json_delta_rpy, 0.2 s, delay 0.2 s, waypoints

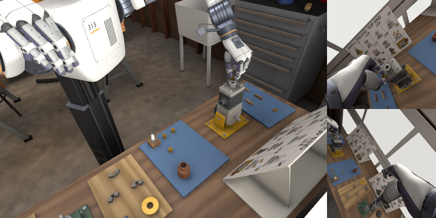R 292 -344 495, 0 0 -100, 100 0 0, 96, tips 15 -12 123, 21 106 124, 4 106 125, -13 107 122, -28 104 102. L 584 105 217, 0 0 -100, -83 55 0, 3, tips 16 -34 124, 16 -58 125, 7 -45 63, -10 -43 56, -22 -41 51. Base. Camera 659 -577 668, -37 65 -67, 91 41 -10

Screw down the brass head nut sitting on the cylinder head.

{"right": {"position": {"x": -0.2, "y": -0.3, "z": -0.8}}, "left": {"position": {"x": 0.0, "y": 0.0, "z": 4.0}, "rotation": {"roll": 0.0, "pitch": 0.0, "yaw": 3.5}, "grip": 0.10, "thumb": {"thumb_x": 0.0, "thumb_y": 4.0, "thumb_z": 0.0}, "index": {"index_x": -1.0, "index_y": -4.0, "index_z": 0.0}, "middle": {"middle_x": 0.0, "middle_y": 1.0, "middle_z": 2.1}, "ring": {"ring_x": 0.0, "ring_y": 1.0, "ring_z": 1.0}, "little": {"little_x": 0.7, "little_y": 0.9, "little_z": 0.5}}, "base": {"forward": 0.1, "left": 0.1, "turn_left": 0.0}}
